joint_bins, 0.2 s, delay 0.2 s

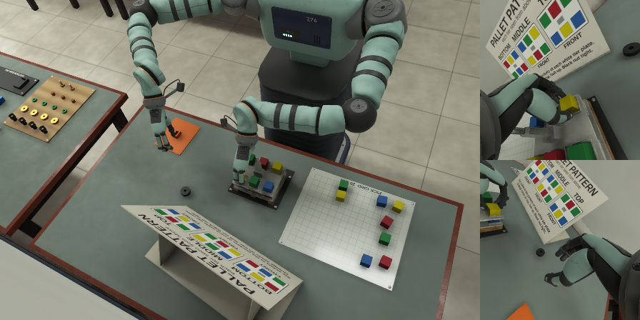R joints 66 76 -54 105 94 -60 46, 560 -249 149, -5 14 -99, 94 33 0, 38, tips 12 13 105, 18 64 105, 3 64 105. L joints 85 25 -75 90 74 -108 134, 554 -20 78, 4 -3 -100, -97 -26 -3, 25, tips 12 -20 104, 18 -58 106, 4 -57 105. Torso joints 205. Base. Camera 1024 313 1008, -46 -32 -83, -43 89 -11

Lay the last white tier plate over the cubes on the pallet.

128 128 128 128 128 128 128 122 128 128 128 128 128 128 128 128 128 132 134 133 129 135 125 123 122 128 128 128 128 128 128 128 128 128 128 128 128 128
